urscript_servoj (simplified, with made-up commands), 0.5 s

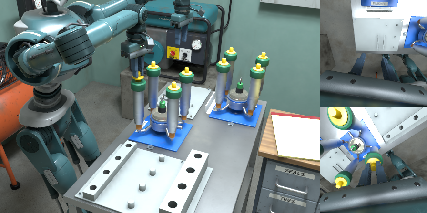R joints 120 35 -97 112 -65 90 -71, 375 -104 270, 2 1 -100, -55 -84 -2, 14. L joints 112 50 -94 92 105 -101 19, 477 271 273, 1 -1 -100, -40 -92 0, 42. Torso joints 448. Base. Camera 650 -1209 783, -15 86 -49, 98 18 2
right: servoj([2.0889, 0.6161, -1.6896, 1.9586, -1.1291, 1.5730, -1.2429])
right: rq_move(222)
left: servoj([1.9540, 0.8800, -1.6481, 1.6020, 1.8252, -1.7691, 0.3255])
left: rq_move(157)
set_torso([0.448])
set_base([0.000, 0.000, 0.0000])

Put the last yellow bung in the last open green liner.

right: servoj([2.0429, 0.6222, -1.7186, 1.9863, -1.1761, 1.5344, -1.2349])
right: rq_move(254)
left: servoj([1.9529, 0.8733, -1.6487, 1.5914, 1.8254, -1.7708, 0.3215])
set_torso([0.446])
